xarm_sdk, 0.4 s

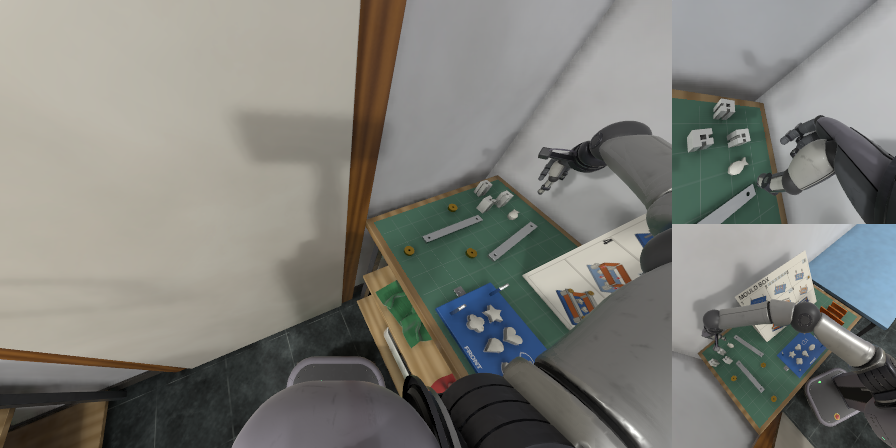R 560 -554 924, -5 0 -100, 86 -51 -5, 32, tips 13 8 105, 13 70 106, 5 36 62, -8 34 55. Base. Head 0 54. Camera 124 -3 1349, 58 0 -81, 0 -100 0
arm.set_servo_cartesian([560.2, -554.3, 923.8, -177.3, 1.7, 59.3])
arm.set_gripper_position(338)
arm.move_thumb(12.6, 8.4, 104.6)
arm.move_index(12.9, 69.8, 105.5)
arm.move_middle(5.4, 36.3, 62.2)
arm.move_ring(-8.4, 33.5, 55.0)
base.move(0.0, 0.0, 0.0)
head.move(-0.1, 54.4)

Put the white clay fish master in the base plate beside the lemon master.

arm.set_servo_cartesian([565.4, -566.0, 927.3, -179.8, 0.0, 54.3])
arm.set_gripper_position(344)
arm.move_thumb(12.0, 8.1, 104.7)
arm.move_index(12.1, 69.1, 105.5)
arm.move_middle(5.4, 36.3, 62.3)
arm.move_ring(-8.4, 33.5, 55.1)
base.move(-0.2, 0.1, 0.0)
